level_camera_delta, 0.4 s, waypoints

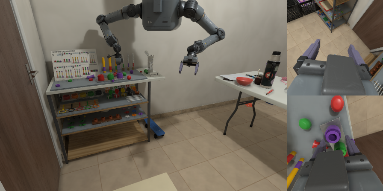R -243 405 1501, -1 100 0, 18 0 -98, 66. L 306 302 1072, -31 62 -72, -92 0 40, 94. Base. Camera 1326, 0 41 91, 100 0 0

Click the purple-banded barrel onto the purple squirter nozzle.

R453471415500455499500 L500500499 B500500500
